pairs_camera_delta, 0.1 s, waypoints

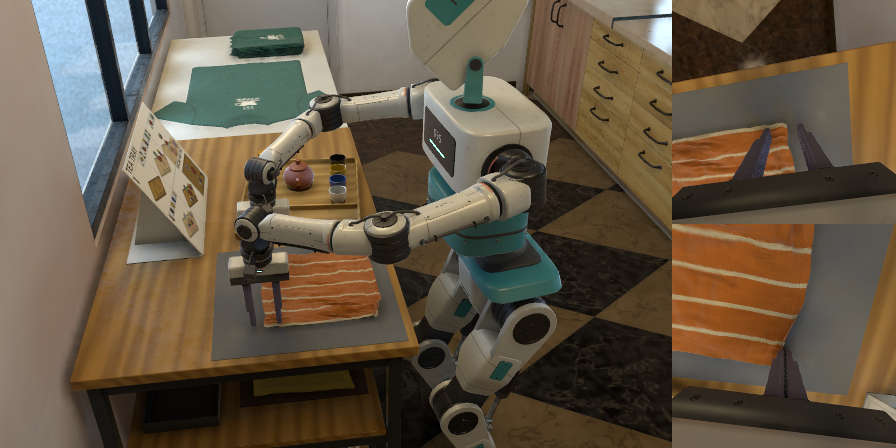R -178 90 1806, 3 85 53, -100 7 -6, 2. L -161 217 1591, 5 84 54, -99 9 -5, 48. Base. Camera 1872, -3 -84 -53

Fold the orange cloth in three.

R: position x=+0 y=+2 z=+1 rotation rx=+0.2 ry=+0.1 rz=-0.3 grip=+1 | L: position x=+1 y=+9 z=+4 rotation rx=-0.3 ry=+0.7 rz=+0.0
